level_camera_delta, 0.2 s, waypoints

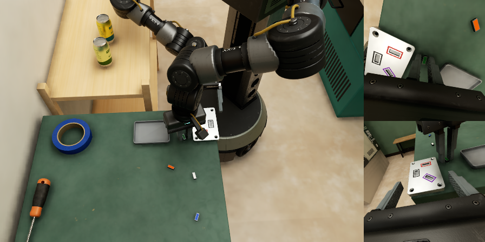R 75 796 558, 7 31 -95, -100 0 -7, 100. L 14 802 466, 0 100 0, -95 0 -32, 16. Camera 816, 1 84 54, 100 -1 0

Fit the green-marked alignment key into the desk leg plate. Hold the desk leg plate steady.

R500505501 L500500500500500500500
